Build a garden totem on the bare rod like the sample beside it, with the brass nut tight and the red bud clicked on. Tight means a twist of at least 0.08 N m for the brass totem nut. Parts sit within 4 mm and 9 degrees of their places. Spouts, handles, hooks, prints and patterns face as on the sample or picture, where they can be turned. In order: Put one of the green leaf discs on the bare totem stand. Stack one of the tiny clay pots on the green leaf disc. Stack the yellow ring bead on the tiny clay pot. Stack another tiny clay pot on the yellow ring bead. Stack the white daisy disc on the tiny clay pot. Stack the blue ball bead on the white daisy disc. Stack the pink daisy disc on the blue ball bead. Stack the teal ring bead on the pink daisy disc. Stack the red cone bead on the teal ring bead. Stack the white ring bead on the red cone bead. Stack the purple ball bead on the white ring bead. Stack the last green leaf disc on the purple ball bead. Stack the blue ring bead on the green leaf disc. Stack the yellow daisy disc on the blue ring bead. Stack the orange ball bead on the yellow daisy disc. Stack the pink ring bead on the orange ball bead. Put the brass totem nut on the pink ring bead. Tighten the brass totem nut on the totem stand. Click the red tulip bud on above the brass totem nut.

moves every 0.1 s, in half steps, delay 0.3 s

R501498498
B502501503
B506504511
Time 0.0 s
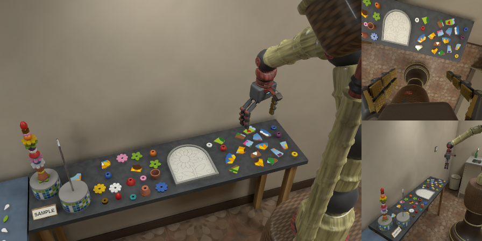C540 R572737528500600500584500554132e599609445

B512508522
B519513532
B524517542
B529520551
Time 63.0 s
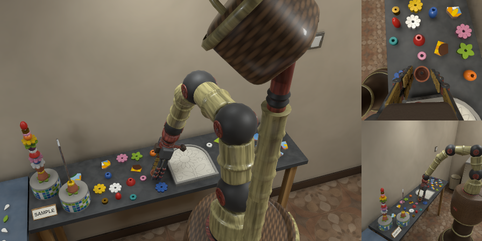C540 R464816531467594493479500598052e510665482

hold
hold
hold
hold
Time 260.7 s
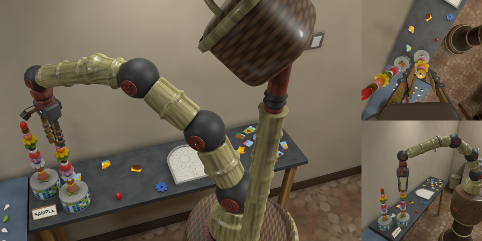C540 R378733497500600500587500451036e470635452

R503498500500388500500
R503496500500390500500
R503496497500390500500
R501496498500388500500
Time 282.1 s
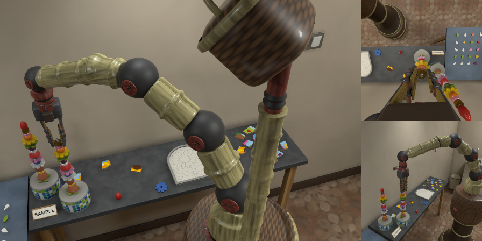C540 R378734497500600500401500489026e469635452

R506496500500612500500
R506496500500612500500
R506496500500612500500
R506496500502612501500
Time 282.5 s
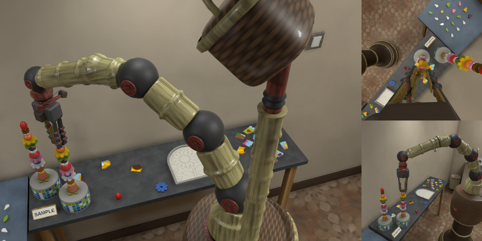C540 R378734497500600500418500557026e469635452

R506496500502614501500
R506496500500612500500
R506496500500612500500
R504496498500612500500
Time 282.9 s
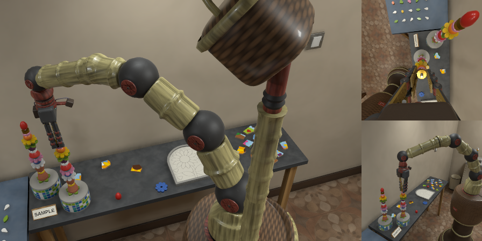C540 R378734497500600500487500599026e469635452

R505496497500612500500
R505496497500612500500
R505496497500612500500
R504498498500612500500
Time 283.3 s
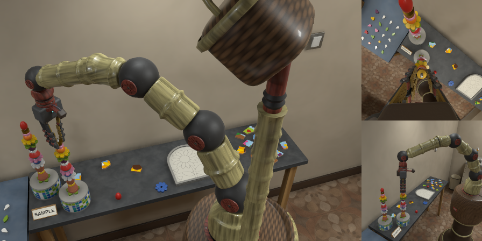C540 R378734497500600500572500570026e470635452

R503498497500608500500
R504496495500590500500
R504496495500568500500
R504496495500550500500
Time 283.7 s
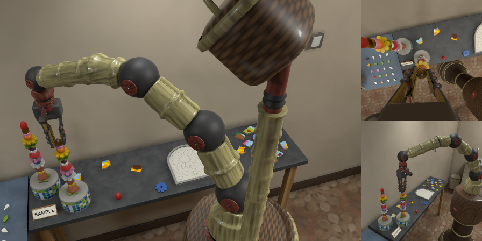C540 R378734497500600500600500505026e470635452

R504496495500542500500
R504496495500534500500
R504496495500528500500
R503496497500524500500
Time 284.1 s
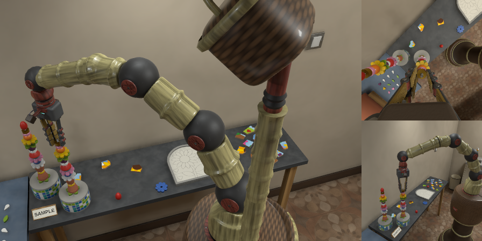C540 R378734497500600500589500455026e469635452

R503496497500522500500
R503496497500522500500
R504496495500522500500
R504496495499520502500
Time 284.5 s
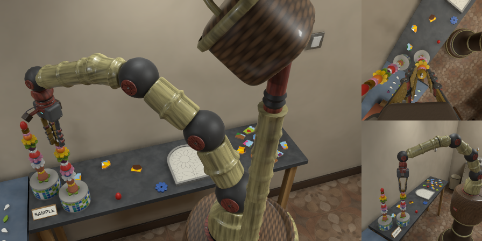C540 R378734497500600500580500440026e469635452

R504496495499518502500
R503496497500514500500
R503496497500510500500
R504496495500508500500
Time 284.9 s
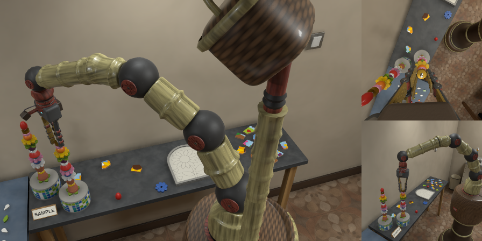C540 R378734497500600500568500427026e469635452

R504496495500508500500
R503496497500506500500
R503496497500506500500
R503496497500506500500
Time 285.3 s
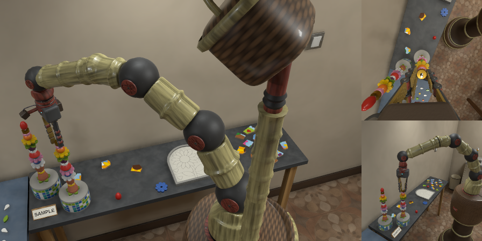C540 R378734497500600500564500423026e469635452

R503496497500508500500
R503496497500508500500
R503496497500506500500
R503496497500506500500
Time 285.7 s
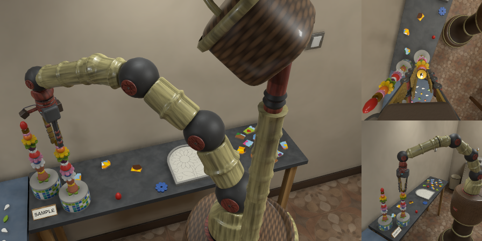C540 R378734497500600500559500419026e469635452

R503496497500508500500
R503496497500508500500
R503496497500508500500
R503496497500508500500
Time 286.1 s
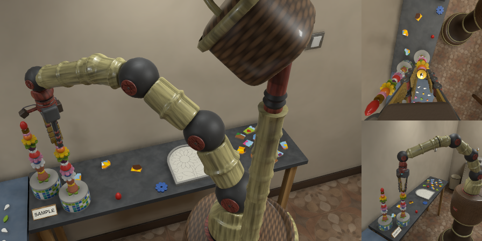C540 R378734497500600500556500417026e469635452

R503496497500508500500
R503496497500506500500
R503496497500506500500
R503496497499508502500
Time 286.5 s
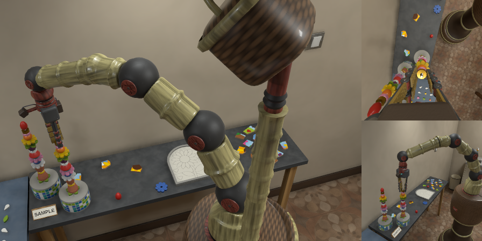C540 R378734497500600500550500414026e469635452

R503496497499508502500
R503496497500508500500
R501496498500500500500
hold
